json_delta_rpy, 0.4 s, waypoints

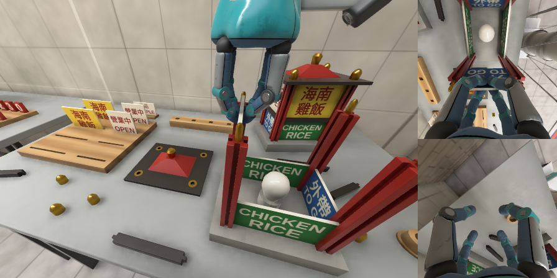R 388 -417 130, 1 0 -100, -19 98 0, 55, tips 0 -34 123, 34 0 123, 0 34 123, -34 0 123. L 345 25 227, 0 1 -100, -69 -72 0, 6, tips 0 9 122, 9 0 123, 0 -10 122, -10 0 123. Base. Head 15 35. Camera 162 23 306, 79 21 -57, 26 -97 0

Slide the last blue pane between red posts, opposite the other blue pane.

{"right": {"grip": 0.43, "thumb": {"thumb_x": 0.0, "thumb_y": -0.1, "thumb_z": 0.0}, "index": {"index_x": -0.3, "index_y": 0.0, "index_z": -0.1}, "middle": {"middle_x": 0.0, "middle_y": 0.1, "middle_z": -0.1}, "ring": {"ring_x": 0.6, "ring_y": 0.0, "ring_z": -0.1}}, "left": {"position": {"x": 0.6, "y": -0.3, "z": -67.4}, "rotation": {"roll": -0.1, "pitch": 0.0, "yaw": 0.0}, "grip": 0.00, "thumb": {"thumb_x": 0.0, "thumb_y": -8.8, "thumb_z": -5.0}, "index": {"index_x": -11.1, "index_y": 3.0, "index_z": -6.8}, "middle": {"middle_x": -2.0, "middle_y": 11.0, "middle_z": -5.2}, "ring": {"ring_x": 14.0, "ring_y": 3.0, "ring_z": -8.0}}, "head": {"pan": -0.1, "tilt": 0.0}}
